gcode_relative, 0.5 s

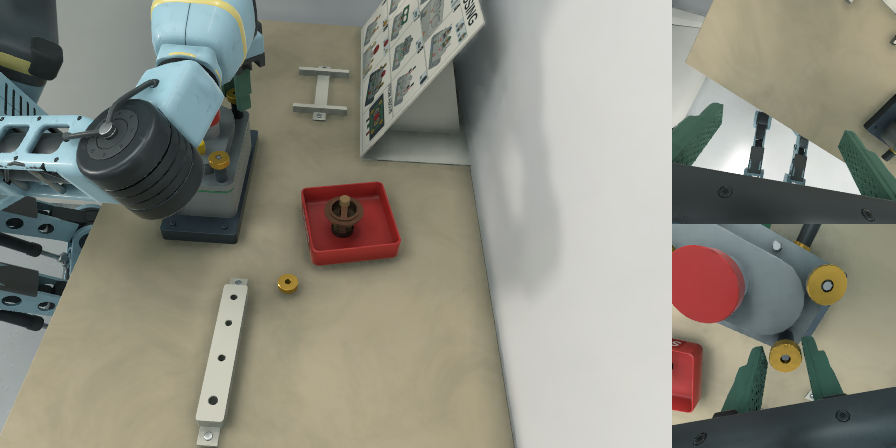R 461 -211 128, 1 0 -100, -30 95 -1, 34. L 471 82 234, 0 0 -100, 0 -100 0, 110. Base. Camera 337 -944 661, 26 61 -75, 94 -33 5

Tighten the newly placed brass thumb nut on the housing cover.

T1 G91 G1 X0.1 Y0.0 Z0.0 A0.0 B0.1 C-23.8 S0.2
